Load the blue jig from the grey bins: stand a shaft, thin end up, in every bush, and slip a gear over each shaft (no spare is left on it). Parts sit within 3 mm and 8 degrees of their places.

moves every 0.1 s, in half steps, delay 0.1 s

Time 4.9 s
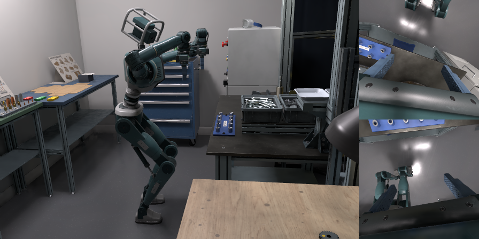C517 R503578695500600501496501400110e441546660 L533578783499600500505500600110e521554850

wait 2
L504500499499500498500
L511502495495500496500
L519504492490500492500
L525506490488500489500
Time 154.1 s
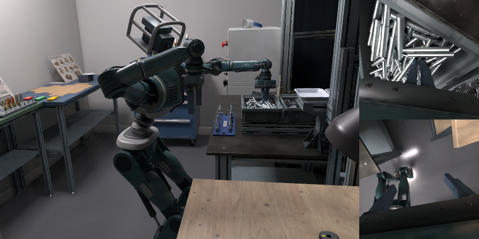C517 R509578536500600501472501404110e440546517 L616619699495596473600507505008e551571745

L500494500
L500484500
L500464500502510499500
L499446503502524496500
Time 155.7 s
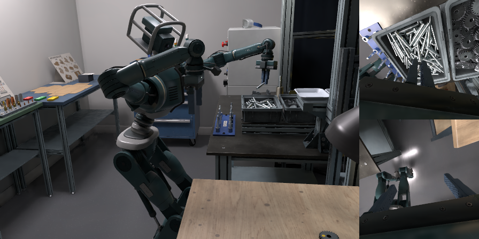C517 R509578536500600501472501404110e440546517 L614592701491598485570496429008e555560737

L418492539468568466500e407532613
L404492543465576459500e381536614
L399490547466580453500
L396494546470580445500
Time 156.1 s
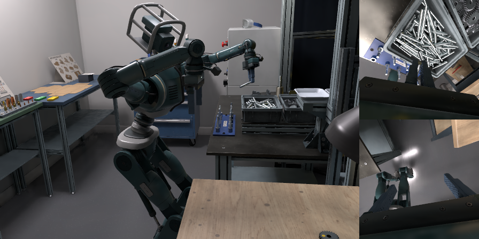C517 R509578537500600501472501404110e440546517 L594590711505592461515461409008e528567765

L399494547473576439500
L399502547475572435500
L400510545479568430500
L410530542483564425500
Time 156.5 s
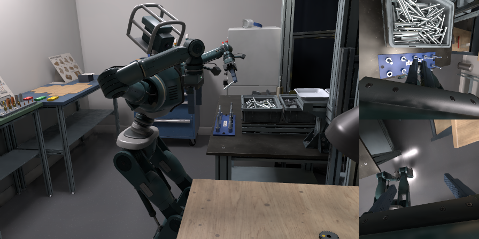C517 R509578537500600501472501404110e440546517 L572591721520577439448456427008e494574776

L423550535486560422500e352558489
L446574524490550427500e391568477
L467592512494540437500e424566474
L484594506498526458500e458548480
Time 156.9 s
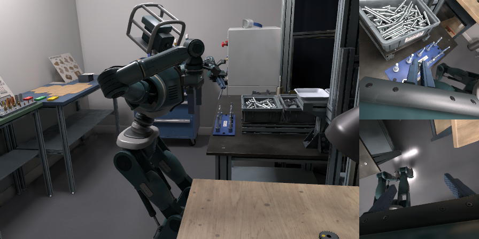C517 R508578537500600501472501404110e440546517 L560603726530559425413486454008e472583773

L495582503500512478500e479530487
L498556501500504493500
L498530501
L498512501
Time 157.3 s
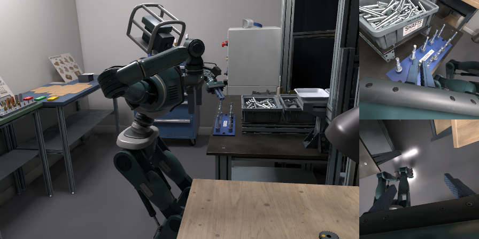C517 R509578537500600501472501404110e440546517 L559617726532554422408499462008e466591770

hold
hold
hold
L500500500499500498500
L500502500498500497500
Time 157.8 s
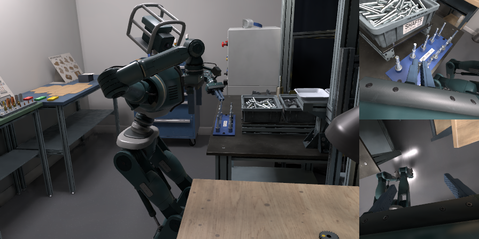C517 R509578537500600501472501404110e440546517 L559618726532554422408499461008e466591770

L501504502496500498500
L500506500
L500506500
L500506500
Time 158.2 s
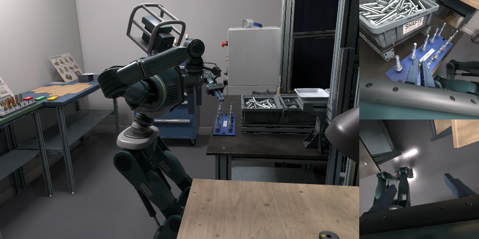C517 R509578537500600501472501404110e440546517 L559620726532552421408499462008e466592769

L500506500
L500504500
L500504500
L500506500
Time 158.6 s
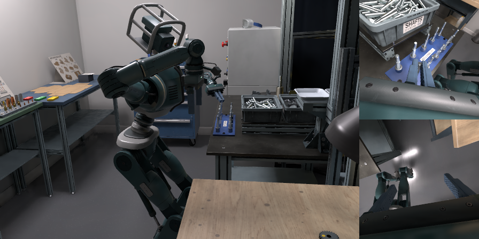C517 R509578537500600501472501404110e440546517 L559621727533552421408499462008e466592769

L501506497
L503504493
L503502491
L498498501
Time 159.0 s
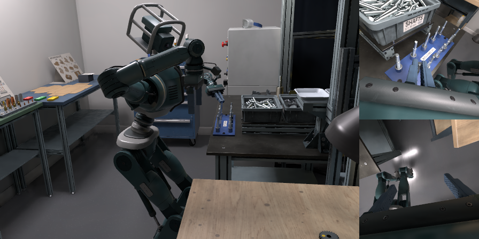C517 R509578537500600501472501404110e440546517 L559622726533553422408499461009e466592770

hold
hold
hold
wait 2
L497498507493500497500
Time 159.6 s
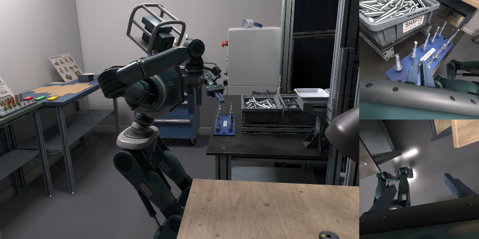C517 R509578536500600501472501404110e440546517 L559621726533552421408500462008e466592769

L495498513484500494500
L494498516480500492500
L493500514480500492500
L493500514484500494500
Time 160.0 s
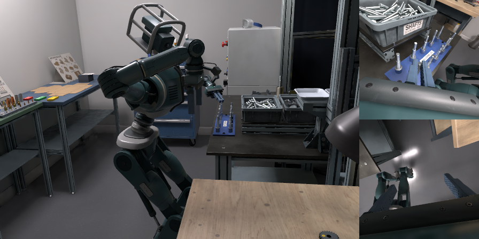C517 R509578537500600501472501404110e440546517 L558621728535542416408499462008e464596768

L495502513487500495500
L495504511
L496504508
L497504507501500502500
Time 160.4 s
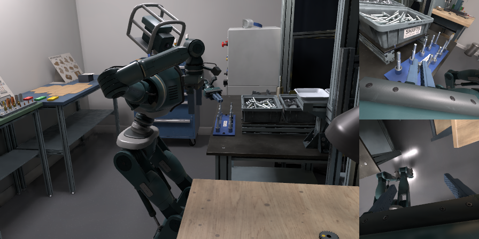C517 R509578536500600501472501404110e440546517 L557621731536531412408500462009e463600766

hold
hold
hold
L498504501
L499506498
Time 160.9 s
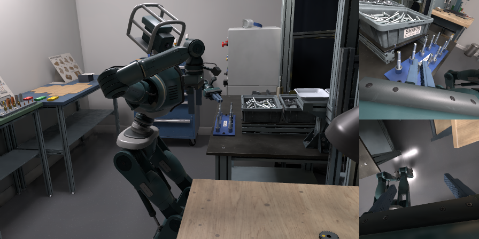C517 R509578536500600501472501404110e440546517 L557621731536530412408500462008e463600766

L499510496
L501510497
L501510497501502502500
L500512500
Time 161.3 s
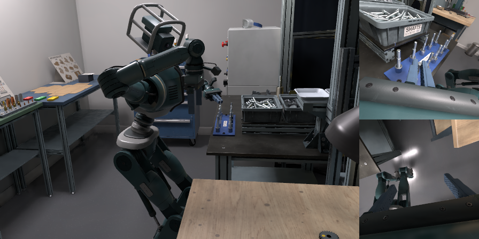C517 R509578537500600501472501404110e440546517 L557623731536532412408500461008e463600766

L498512501
L498512501501500502500
L498514501
hold
